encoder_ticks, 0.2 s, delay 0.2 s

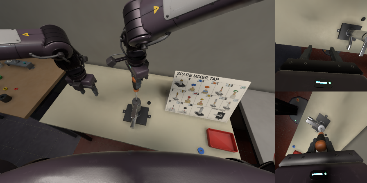R joints 144 2 -132 105 -38 43 -102, 436 7 360, 1 0 -100, 90 43 1, 29. L joints 126 50 -131 115 -70 16 -40, 440 247 276, 0 -1 -100, -17 -99 1, 62. Torso joints 855. Base. Head 0 55. Camera 127 3 735, 57 0 -82, 0 -100 0
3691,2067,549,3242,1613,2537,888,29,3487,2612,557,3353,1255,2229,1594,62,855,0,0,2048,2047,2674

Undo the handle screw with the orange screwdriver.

3688,2067,546,3238,1613,2543,490,0,3485,2609,552,3353,1260,2224,1563,62,855,0,0,2048,2047,2674
